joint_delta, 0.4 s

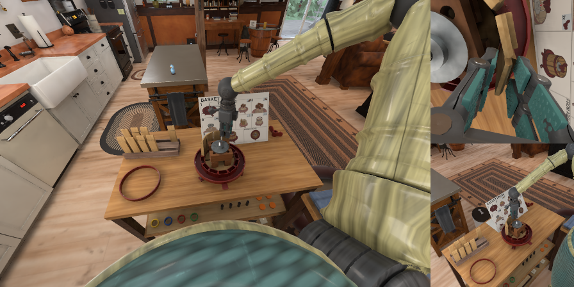R joints 140 40 27 118 -65 -54 0, 648 -269 190, 0 -1 -100, 76 -65 1, 22. Torso joints 676. Base. Camera 126 -28 705, 65 -23 -72, -33 -94 0

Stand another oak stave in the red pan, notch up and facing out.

R517494512495526480487500
